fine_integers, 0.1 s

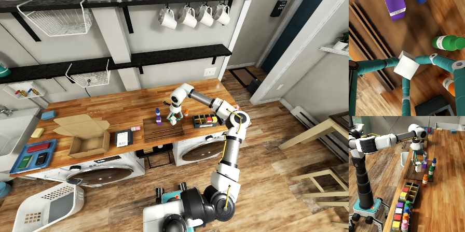R 607 -108 1152, 14 8 -99, 51 -86 0, 35, tips 0 -23 198, 22 11 198, -22 11 199. Camera 59 -19 1935, 59 -10 -80, -18 -98 0
60729,-10764,115164,-29812,-8110,-2459,3546,0,-2271,19803,2177,1121,19848,-2245,1144,19868

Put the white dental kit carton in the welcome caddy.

59783,-18025,117133,-30692,-5407,-2277,2083,0,-1415,19561,705,397,19420,-730,435,19424
